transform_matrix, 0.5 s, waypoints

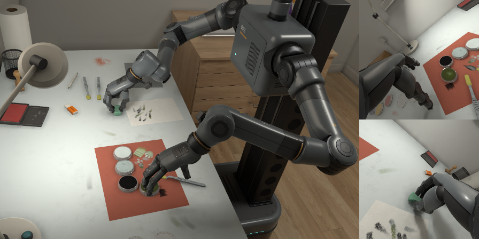R 591 -49 21, 0 0 -100, 100 -8 0, 15, tips 17 32 124, 25 63 125, 6 62 125, -13 40 65. L 518 418 126, 3 1 -100, -100 -7 -3, 96, tips 17 13 122, 29 -106 123, 6 -107 124, -18 -107 121. Camera 743 1030 854, -28 -73 -62, -96 26 12
right matrix: 0.081 0.997 0.004 0.591 0.997 -0.081 -0.002 -0.049 -0.002 0.004 -1.000 0.021; gripper: 0.015; thumb: 0.017 0.032 0.124; index: 0.025 0.063 0.125; middle: 0.006 0.062 0.125; ring: -0.013 0.040 0.065
left matrix: 0.071 -0.997 0.030 0.518 -0.997 -0.071 0.005 0.418 -0.003 -0.030 -1.000 0.126; gripper: 0.096; thumb: 0.017 0.013 0.122; index: 0.029 -0.106 0.123; middle: 0.006 -0.107 0.124; ring: -0.018 -0.107 0.121

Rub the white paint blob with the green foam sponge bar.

right matrix: 0.081 0.997 0.003 0.591 0.997 -0.081 -0.002 -0.050 -0.002 0.004 -1.000 0.021; gripper: 0.000; thumb: 0.017 0.035 0.123; index: 0.025 0.061 0.124; middle: 0.006 0.060 0.124
left matrix: 0.071 -0.997 0.030 0.518 -0.997 -0.071 0.005 0.419 -0.003 -0.030 -1.000 0.126; middle: 0.006 -0.107 0.125
